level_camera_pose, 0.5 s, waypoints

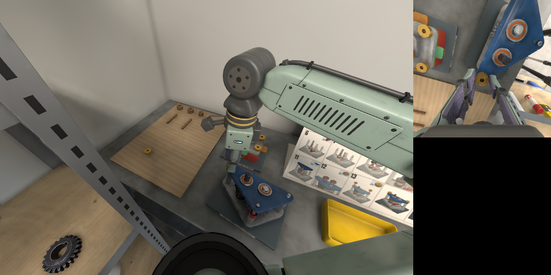R 72 347 263, 0 100 0, -16 0 -99, 27. Base. Head 3 44. Camera 493, 0 69 72, 100 0 0
R518587316500600500484500401027 B500500500 E500500

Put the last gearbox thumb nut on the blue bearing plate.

R518584316500600500484500401033
